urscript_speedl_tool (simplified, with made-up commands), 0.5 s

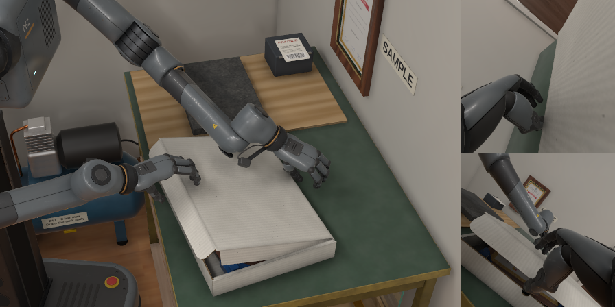R -124 1107 1131, 43 87 23, 76 -49 43, 70, tips 17 4 124, 27 90 124, 6 90 124, -16 90 121. L 194 1192 1239, 30 93 23, -87 17 47, 31, tips 17 -23 124, 26 -70 125, 6 -70 125, -15 -70 121. Camera 2077, 0 67 75, 100 0 0

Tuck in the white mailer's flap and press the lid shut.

right: speedl(in_tool([-0.005, 0.020, 0.049, 0.15, 0.02, -0.01]), a=5)
right: rq_move(70)
right: set_thumb([0.000, 0.000, 0.000])
right: set_index([-0.001, 0.001, 0.002])
right: set_middle([0.000, 0.000, 0.000])
right: set_ring([0.000, 0.000, 0.000])
left: speedl(in_tool([0.002, 0.006, -0.003, -0.01, 0.00, -0.01]), a=5)
left: rq_move(170)
left: set_thumb([0.000, 0.000, 0.000])
left: set_index([0.000, 0.000, 0.000])
left: set_middle([0.000, 0.000, 0.000])
left: set_ring([0.000, 0.000, 0.000])
